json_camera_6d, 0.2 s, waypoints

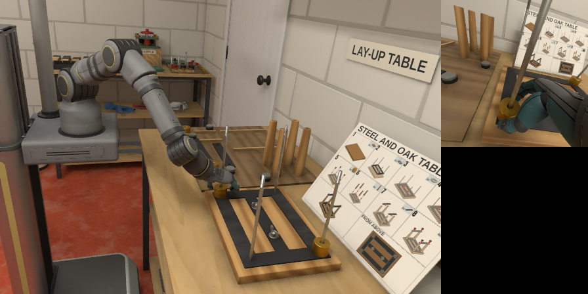R 3 124 1007, -3 59 80, 99 12 -5, 48, tips 12 9 104, 20 69 105, 6 70 106. Base. Camera 571, 9 -91 -40
{"arm": {"position": [0.003, 0.124, 1.007], "rotation": [0.126, -0.795, 0.593, 0.991, 0.122, -0.047], "gripper": 0.048, "thumb": [0.012, 0.009, 0.104], "index": [0.020, 0.069, 0.105], "middle": [0.006, 0.070, 0.106]}, "base": [0.000, 0.000, 0.000]}

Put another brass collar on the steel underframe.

{"arm": {"position": [0.005, 0.094, 0.976], "rotation": [0.126, -0.795, 0.593, 0.991, 0.122, -0.047], "gripper": 0.051, "thumb": [0.012, 0.007, 0.104], "index": [0.020, 0.070, 0.105], "middle": [0.006, 0.072, 0.106]}, "base": [0.000, 0.000, 0.000]}
